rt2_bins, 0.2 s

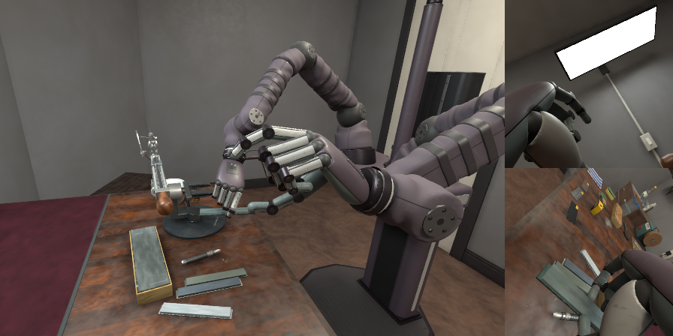R 665 84 121, 26 -5 -97, 18 98 0, 9, tips 16 24 122, 16 59 123, 7 37 66, -9 36 58, -23 35 52. L 723 423 362, 90 -29 -33, -34 0 -94, 45, tips 15 1 140, 15 -84 140, 7 -35 80, -9 -32 70, -22 -32 63. Camera 838 744 500, -33 -88 -33, -94 33 4

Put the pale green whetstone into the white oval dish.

0 138 104 155 129 128 104 255 128 129 128 128 128 128 128 128 128 128 128 128 128 128 128 128 128 128 128 128 128 154 128 128 128 128 128 128 128 128 128 128 128 128 128 128 128
